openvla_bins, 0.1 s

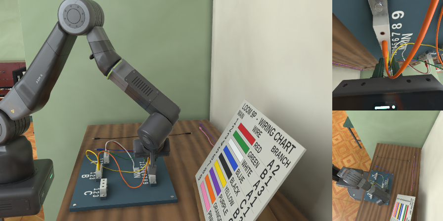R -55 162 1053, -10 47 88, -99 4 -13, 19. Base. Camera 479, -1 -97 -25

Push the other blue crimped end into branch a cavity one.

125 119 122 125 136 138 43 128 128 128
